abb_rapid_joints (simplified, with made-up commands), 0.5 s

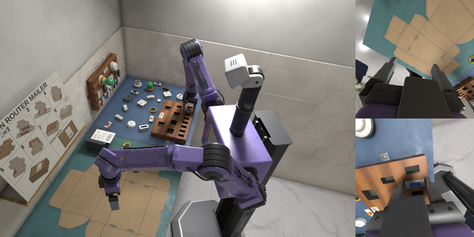R joints 156 27 -79 133 57 -28 -6, 99 -541 56, 0 0 -100, -91 41 0, 56. L joints 148 2 19 80 12 -83 44, 554 140 273, 0 0 -100, 0 -100 0, 94. Torso joints 723. Base. Camera 473 655 1162, -18 -70 -69, -98 18 7
T_ROB_R: MoveAbsJ [156.5,26.7,-79.0,133.3,57.1,-27.9,-5.9], v10, fine, tool0;
T_ROB_R: g_MoveTo 55.8;
T_ROB_L: MoveAbsJ [148.1,1.6,19.1,80.4,11.9,-82.9,43.6], v10, fine, tool0;
T_ROB_L: g_MoveTo 94.0;
Set_torso [722.7];
Set_base [0.0,0.0,0.0];

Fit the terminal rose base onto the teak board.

T_ROB_R: MoveAbsJ [153.2,25.8,-80.2,126.9,55.4,-36.8,1.7], v60, fine, tool0;
T_ROB_R: g_MoveTo 79.8;
T_ROB_L: MoveAbsJ [148.1,1.4,19.2,80.3,11.9,-83.0,43.8], v10, fine, tool0;
Set_base [0.1,0.0,0.0];
